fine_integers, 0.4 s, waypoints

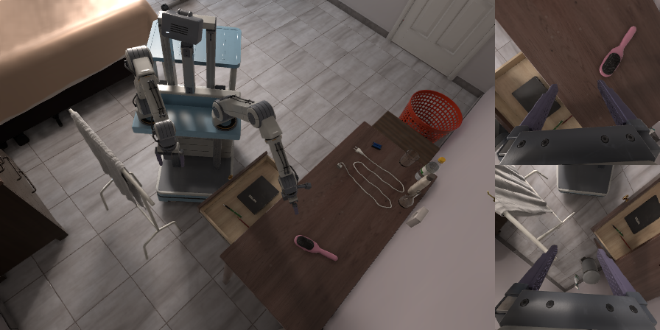R 608 -32 462, 0 0 -100, 0 100 0, 80. L 694 538 289, 3 33 -94, 97 23 11, 80. Camera 1267 171 1619, -50 9 -86, -1 99 11
60818,-3197,46175,-8,31412,3,8000,69380,53765,28940,-17945,-23105,-4203,8000

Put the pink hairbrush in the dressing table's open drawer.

60804,-3211,46188,-8,31418,-7,8000,78300,59250,22222,-22835,-17115,-5527,8000
